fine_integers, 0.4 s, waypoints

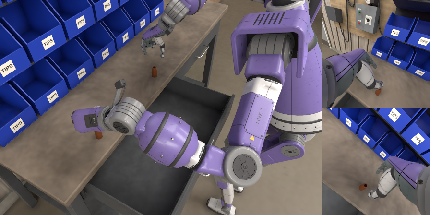R 498 58 280, -6 -5 -100, 99 13 -6, 42, tips 15 8 124, 15 86 125, 6 44 74, -10 40 66. L 472 492 324, 50 -50 -71, -72 -69 -2, 30, tips 15 -16 124, 15 -78 125, 6 -43 74, -10 -40 66. Camera 38 825 890, 33 -60 -73, -88 -48 0
49833,5820,28015,-20591,-23558,1151,4187,1484,806,12420,1503,8629,12537,641,4357,7433,-994,4038,6574,47243,49207,32427,24495,-10589,10211,3003,1471,-1565,12412,1517,-7796,12544,629,-4339,7384,-986,-4026,6585

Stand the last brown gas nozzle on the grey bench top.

50561,5369,32979,-20555,-23622,1142,5446,1487,-66,12412,1506,9395,12529,637,4396,7401,-992,4038,6583,47237,49211,32419,24499,-10586,10205,2982,1487,-1569,12411,1521,-7801,12542,623,-4369,7314,-984,-4034,6555
